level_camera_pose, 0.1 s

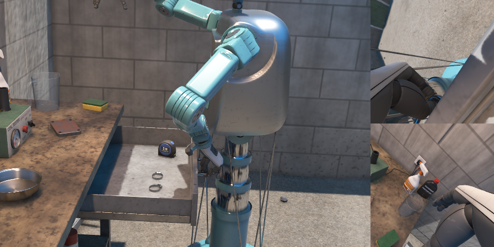R -291 201 1909, 0 100 0, -100 0 2, 96, tips 15 -12 123, 21 106 124, 4 106 125. L 113 758 1556, -27 89 37, -96 -29 2, 0, tips 13 -40 124, 19 -49 124, 5 -49 123. Camera 799, 2 34 94, 100 -5 0
R427550727500600500400500502096t500500500i500500500m500500500 L528690639473589537404471502000t500500500i500500500m500500500

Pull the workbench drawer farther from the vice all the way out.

L529689639473589537404471502000t500499500i502500500m500498500
